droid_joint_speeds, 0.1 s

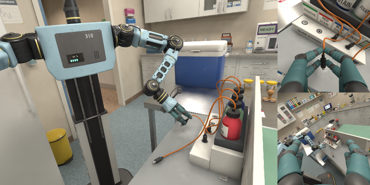R joints 72 48 -26 79 -52 91 -109, 508 -200 567, 7 96 -29, 89 -19 -41, 112, tips 19 -66 131, 19 66 131, -19 66 131, -19 -66 131. L joints 53 68 -104 125 0 -83 -128, 414 335 78, 62 43 -66, 73 -63 27, 0, tips 18 8 131, 19 -8 131, -19 -13 130, -19 11 130. Torso joints 877. Base. Camera 875 -164 491, -81 45 -37, 52 85 -10

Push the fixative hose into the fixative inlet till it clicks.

[0.00, 0.00, 0.00, 0.00, 0.00, 0.00, 0.00, 0.00, 0.000, 0.000, 0.000, 0.000, 0.000, 0.000, 0.000, 0.000, 0.000, 0.000, 0.000, 0.000, -0.19, 0.52, -0.29, -0.01, -1.14, 0.31, 0.10, 1.00, 0.000, 0.000, 0.000, 0.000, 0.000, 0.000, 0.000, 0.000, 0.000, 0.000, 0.000, 0.000, 0.000, 0.000, 0.000, 0.00]
